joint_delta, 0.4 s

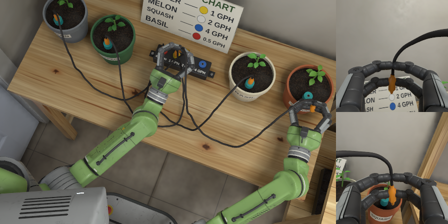R joints 39 -16 51 81 77 -54 35, 619 -429 1045, 100 1 1, 1 -96 27, 0, tips 19 -9 129, 18 7 130, -18 12 128, -18 -12 129. L joints -29 -27 72 54 50 28 13, 639 -17 1074, 93 -13 35, -9 -99 -12, 0, tips 19 8 129, 18 -6 130, -18 -11 128, -18 13 128. Torso joints 635. Base. Camera 102 -175 2226, 27 10 -96, 36 -93 0

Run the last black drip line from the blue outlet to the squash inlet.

R469572475410535558560500t500518487i500472476m500473480r500526480 L397748440242673800300500t500483487i500528476m500526481r500472480 T501 B500500500
